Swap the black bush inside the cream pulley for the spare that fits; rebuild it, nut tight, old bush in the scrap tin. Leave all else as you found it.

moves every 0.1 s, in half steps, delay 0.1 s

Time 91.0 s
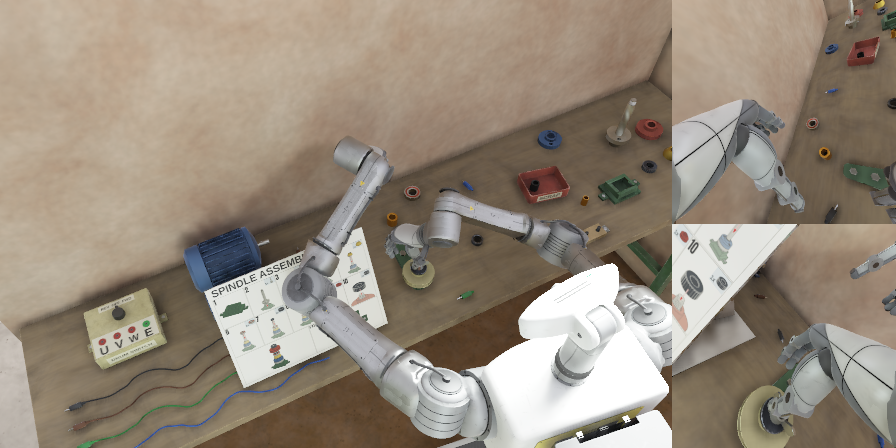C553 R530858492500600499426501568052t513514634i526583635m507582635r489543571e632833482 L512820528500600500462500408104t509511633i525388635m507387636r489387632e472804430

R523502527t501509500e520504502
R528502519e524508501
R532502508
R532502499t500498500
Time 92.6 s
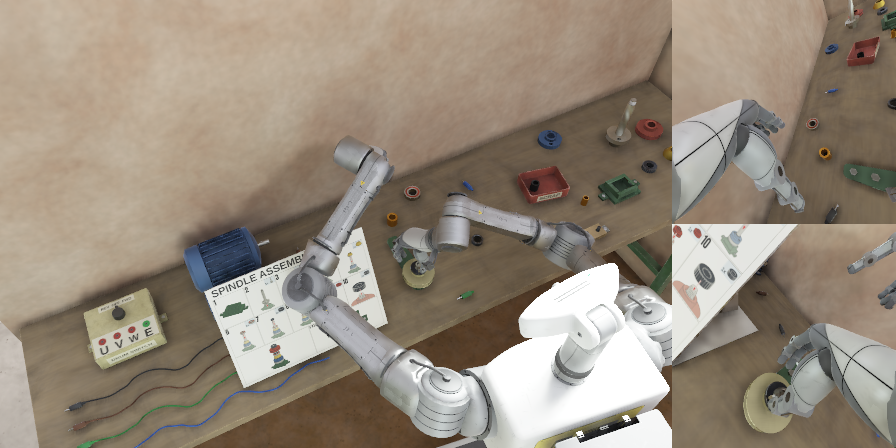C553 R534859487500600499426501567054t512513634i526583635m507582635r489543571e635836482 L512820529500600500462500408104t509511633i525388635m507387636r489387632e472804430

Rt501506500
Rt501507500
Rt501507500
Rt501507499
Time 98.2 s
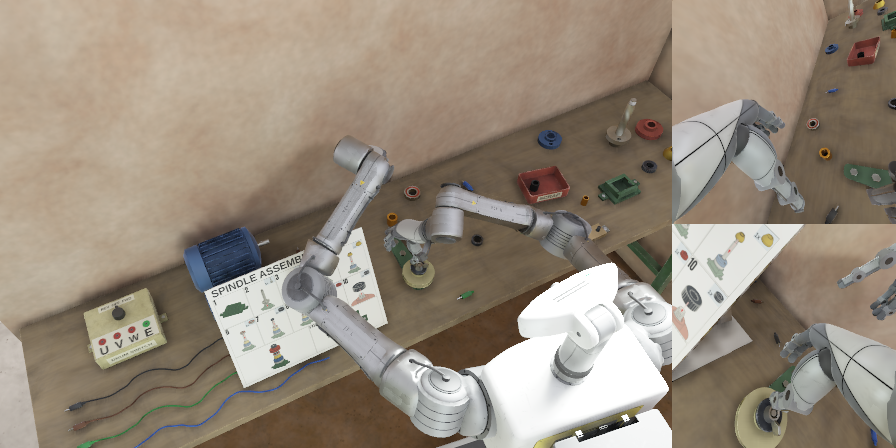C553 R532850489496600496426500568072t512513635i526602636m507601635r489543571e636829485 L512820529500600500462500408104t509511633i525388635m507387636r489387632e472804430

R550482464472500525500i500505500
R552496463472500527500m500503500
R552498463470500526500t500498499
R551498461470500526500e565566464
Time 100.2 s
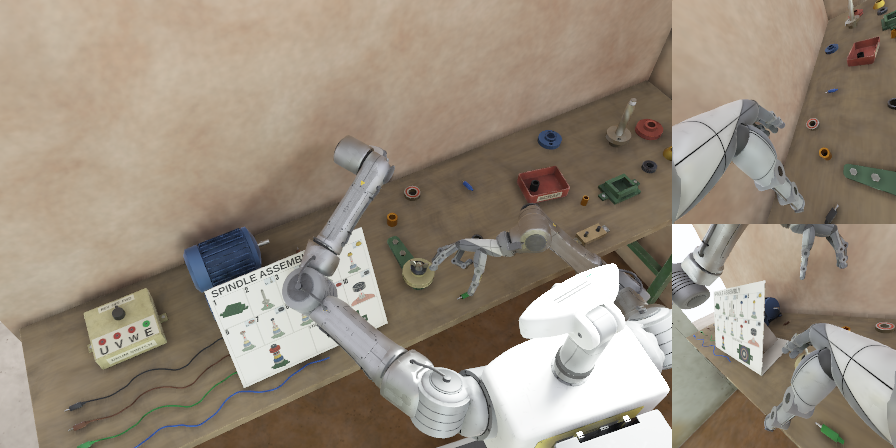C553 R560843464448564444427500568099t509494633i526608636m507609635r489543571e673863460 L512820529500600500462500408104t509511633i525388635m507387636r489387632e472804430

hold
hold
hold
hold
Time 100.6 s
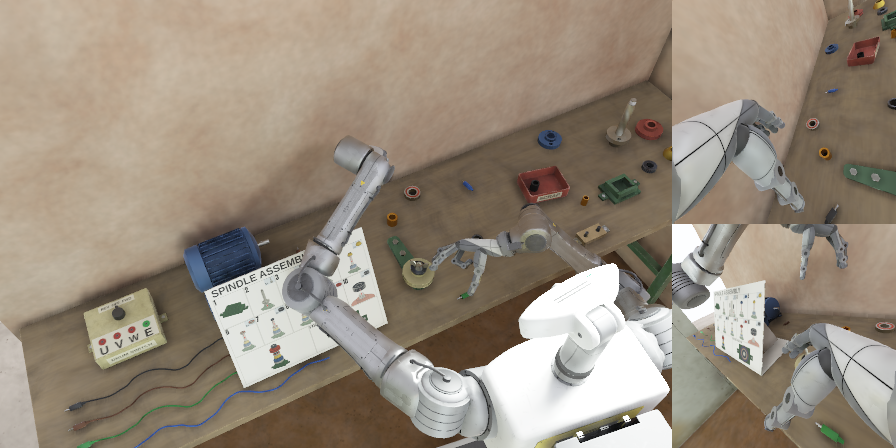C553 R560843464448564444427500568099t509494633i526608636m507609635r489543571e673863460 L512820529500600500462500408104t509511633i525388635m507387636r489387632e472804430

done
